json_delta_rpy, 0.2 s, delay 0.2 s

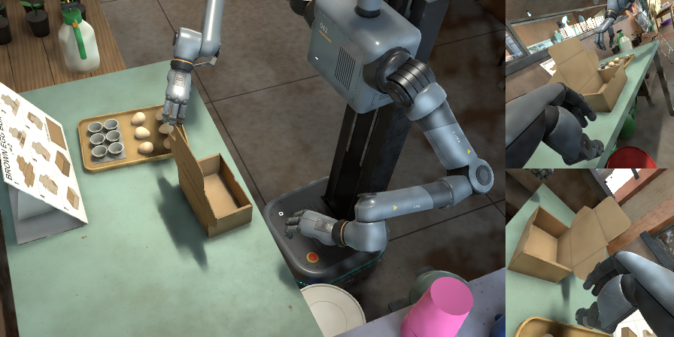R 546 -167 946, 27 5 -96, 50 85 18, 31, tips 17 23 124, 26 70 125, 6 70 124, -15 71 121. L 408 315 891, 6 -38 -92, -62 71 -33, 31, tips 17 -23 124, 26 -71 125, 6 -70 124, -15 -71 121. Base. Camera 962 914 2080, -35 -54 -76, -87 49 4

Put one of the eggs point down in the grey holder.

{"right": {"position": {"x": 12.4, "y": -26.0, "z": 13.5}, "rotation": {"roll": 1.0, "pitch": 5.3, "yaw": -5.4}}}
